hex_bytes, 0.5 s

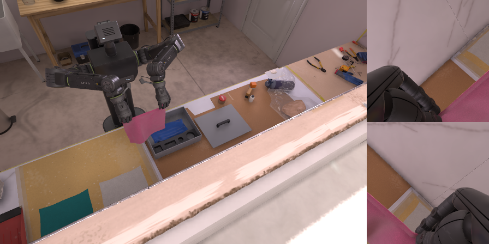R -209 913 623, 2 100 1, 53 0 -85, 0, tips 13 35 105, 18 42 106, 2 39 106, -11 38 102, -24 40 92. L -56 913 709, -3 100 -1, -44 0 90, 0, tips 13 -30 106, 18 -41 105, 4 -39 106, -11 -38 102, -24 -40 92. Base. Camera 1248, 6 83 56, 100 -7 0

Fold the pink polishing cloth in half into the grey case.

805804802800800800FF88008008008008008008008008008008008008008008007FA7FD802800800800FE6800800800800800800800800800800800800800800800871D84816
